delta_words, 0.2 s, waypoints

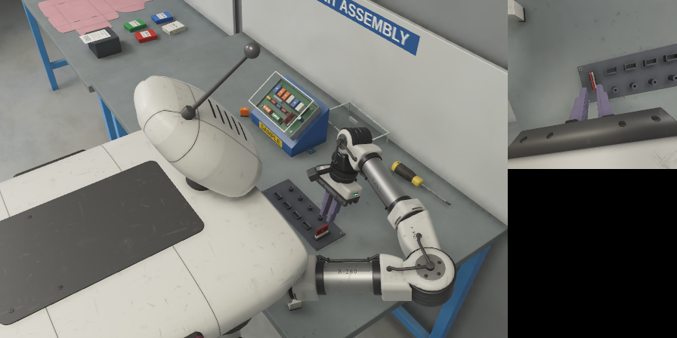R 177 962 869, -21 97 -14, -55 1 84, 16. Base. Camera 1044, -1 68 74, 100 1 0

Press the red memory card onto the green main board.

R left 10 down 37 near 6 tipaway 0 B499500500
